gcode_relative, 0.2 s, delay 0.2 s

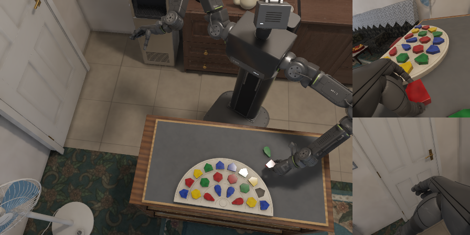R 395 -458 468, 84 -10 -53, -15 -99 -6, 81, tips 13 -10 103, 18 89 104, 3 90 105, -11 90 102, -24 88 86. L 400 364 85, -10 -41 -91, -97 22 1, 26, tips 12 -11 105, 13 -63 105, 6 -38 53, -9 -35 47, -18 -35 43. Base. Camera 962 266 1570, -30 -28 -91, -60 80 -5

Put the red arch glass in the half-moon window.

T2 G91 G1 X18.3 Y3.8 Z0.1 A-0.3 B-0.1 C9.2 S11.0
